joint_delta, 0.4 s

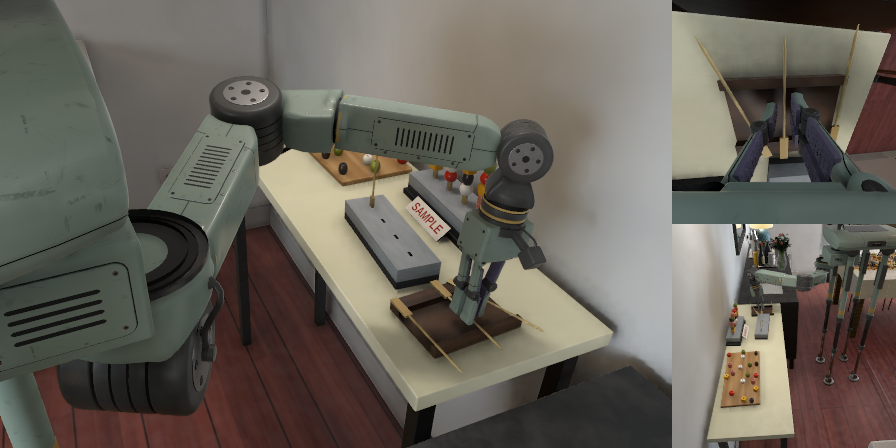R joints -59 102 91 99 72 94 52, 699 82 39, -15 0 -99, -99 2 15, 17. Torso joints 598. Base. Camera 182 -425 598, 41 74 -53, 88 -47 4

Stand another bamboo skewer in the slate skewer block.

R499494506504506494498500 B500500500
